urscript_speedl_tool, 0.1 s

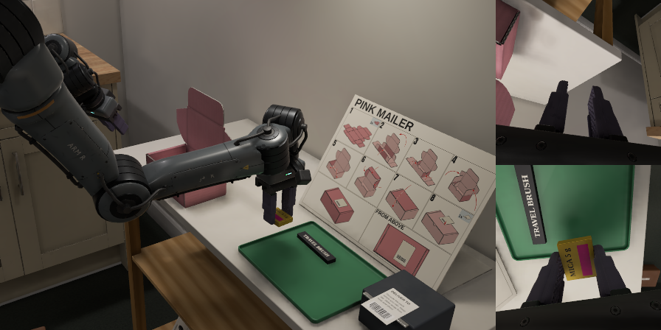R 85 642 1031, 1 100 0, -80 0 -60, 39. L -331 609 1395, 31 79 52, -86 0 51, 28. Base. Camera 726, 1 46 89, 100 -3 0

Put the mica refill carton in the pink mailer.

speedl(in_tool([-0.219, 0.059, -0.042, -0.05, -0.03, -0.02]), a=5) # right
rq_move(157) # right
speedl(in_tool([0.000, 0.000, 0.000, 0.00, 0.00, 0.00]), a=5) # left
rq_move(179) # left
set_base([0.000, 0.000, 0.00])
